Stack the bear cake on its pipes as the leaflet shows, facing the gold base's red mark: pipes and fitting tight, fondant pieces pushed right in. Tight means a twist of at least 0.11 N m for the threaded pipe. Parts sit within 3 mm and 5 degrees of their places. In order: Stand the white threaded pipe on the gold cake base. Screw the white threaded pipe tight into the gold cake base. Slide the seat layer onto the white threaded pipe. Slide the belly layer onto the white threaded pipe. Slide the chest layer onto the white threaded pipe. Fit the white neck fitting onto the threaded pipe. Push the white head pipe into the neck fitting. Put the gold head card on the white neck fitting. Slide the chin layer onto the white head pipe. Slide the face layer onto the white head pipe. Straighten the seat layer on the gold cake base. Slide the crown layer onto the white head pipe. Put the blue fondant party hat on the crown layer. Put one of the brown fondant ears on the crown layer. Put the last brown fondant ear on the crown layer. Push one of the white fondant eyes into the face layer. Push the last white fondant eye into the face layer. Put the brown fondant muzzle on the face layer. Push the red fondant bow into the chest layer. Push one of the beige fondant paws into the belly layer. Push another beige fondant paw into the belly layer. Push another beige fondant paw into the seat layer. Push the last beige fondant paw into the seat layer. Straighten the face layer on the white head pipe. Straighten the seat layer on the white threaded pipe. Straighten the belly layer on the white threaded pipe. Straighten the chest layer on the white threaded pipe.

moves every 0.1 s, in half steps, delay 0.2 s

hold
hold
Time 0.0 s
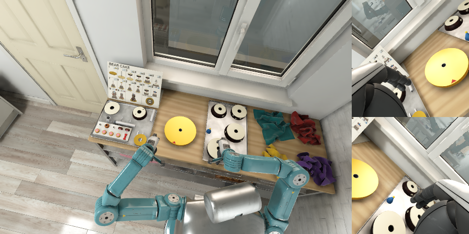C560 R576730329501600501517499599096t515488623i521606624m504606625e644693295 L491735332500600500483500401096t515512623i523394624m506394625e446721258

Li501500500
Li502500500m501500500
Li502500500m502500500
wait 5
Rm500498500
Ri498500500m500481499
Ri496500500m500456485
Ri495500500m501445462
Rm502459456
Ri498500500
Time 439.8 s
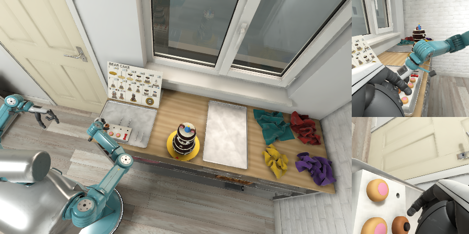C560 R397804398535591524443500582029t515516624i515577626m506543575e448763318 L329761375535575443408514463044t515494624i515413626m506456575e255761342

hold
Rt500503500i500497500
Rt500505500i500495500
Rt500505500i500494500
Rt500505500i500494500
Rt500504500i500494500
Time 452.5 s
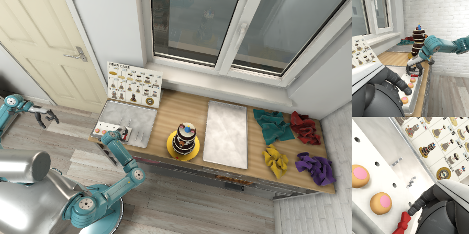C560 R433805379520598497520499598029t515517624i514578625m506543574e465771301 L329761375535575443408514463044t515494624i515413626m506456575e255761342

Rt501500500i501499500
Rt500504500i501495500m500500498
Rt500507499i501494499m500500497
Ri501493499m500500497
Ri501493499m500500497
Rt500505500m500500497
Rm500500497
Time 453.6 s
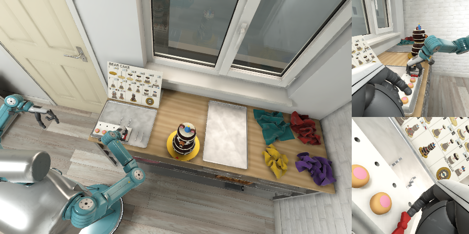C560 R433804379520598496520499598025t515519624i515574625m506543567e465771301 L329761375535575443408514463044t515494624i515413626m506456575e255761342

R503462497501502503500
R520460492507508505500m500501499
R540462484514516507500
R565470472527528514500
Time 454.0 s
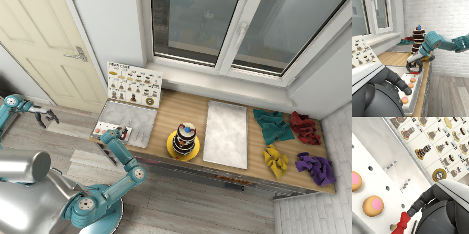C560 R434799378519598497522499598025t516519624i515574625m506543565e466769302 L329761375535575443408514463044t515494624i515413626m506456575e255761342

R587476463538538520500
R602482458543544522500
R605484455546546521500e546508385
R601486455544544520500e537502390
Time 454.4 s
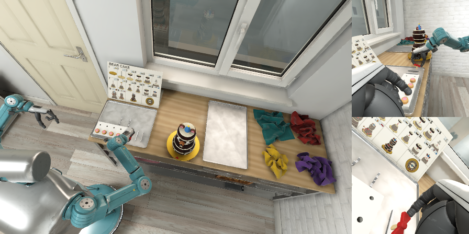C560 R452792372507598519548479585025t516519624i515574625m506544565e477771283 L329761375535575443408514463044t515494624i515413626m506456575e255761342

R596486458543542522500e526500399
R596488458543544522500e515498404
R600488457546546521500e509496410
R601488455545546522500e503496420
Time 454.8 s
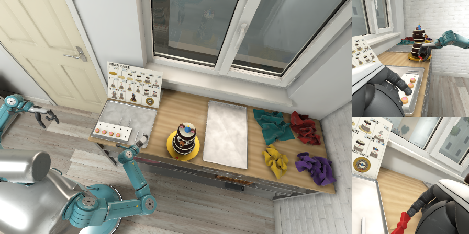C560 R470789364503589545573467560025t516519624i515574625m506544565e483772266 L329761375535575443408514463044t515494624i515413626m506456575e255761342

R601490455545546522500e497498431
R602488458545548522500e490502443
R600488457547548523500e484510456
R600488459547548523500e480520467
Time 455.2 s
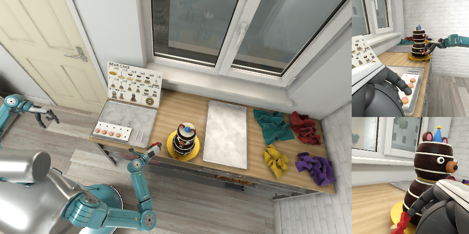C560 R492785356509570570593468520025t516519624i515574625m506544565e484770248 L329761375535575443408514463044t515494624i515413626m506456575e255761342

R597490460545546522500e475526480
R592490463541544521500e475530493
R580492467538540518500e477530505
R559494477529530515500
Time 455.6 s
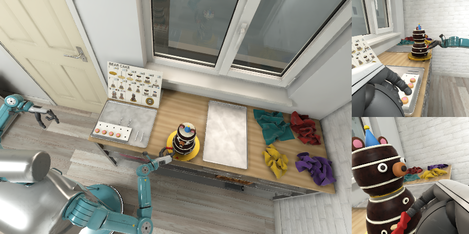C560 R514782348525547585597485479025t516519624i515574625m506544565e480773241 L329761375535575443408514463044t515494624i515413626m506456575e255761342

R540496484518520509500
R520496492509510503500
R507500498504504501500
hold
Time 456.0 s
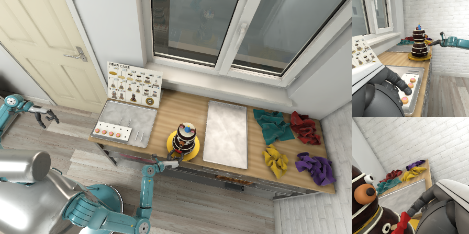C560 R527780343538534586591500460025t516519624i515574625m506544565e476778241 L329761375535575443408514463044t515494624i515413626m506456575e255761342

hold
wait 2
R497498501
hold
R500498500
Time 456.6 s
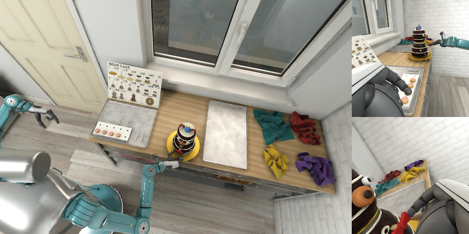C560 R527780343539533586591500459025t516519624i515574625m506544565e476779242 L329761375535575443408514463044t515494624i515413626m506456575e255761342

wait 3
R499500502
R500502506498500499500
R501504509496502499500
R502504511
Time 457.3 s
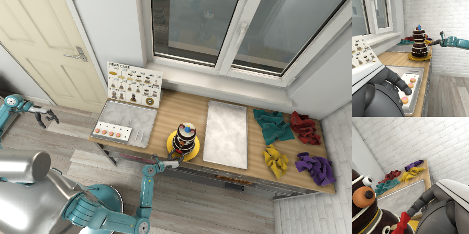C560 R527780343539533586591500459025t516519624i515574625m506544565e476779243 L329761375535575443408514463044t515494624i515413626m506456575e255761342

R502504511
R503502510
R504502508
R505502510
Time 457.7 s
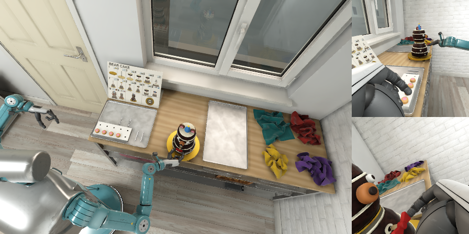C560 R527780345540534585591499458025t516519624i515574625m506544565e476780245 L329761375535575443408514463044t515494624i515413626m506456575e255761342

R505502510
R505502510
R503502510
R505502510
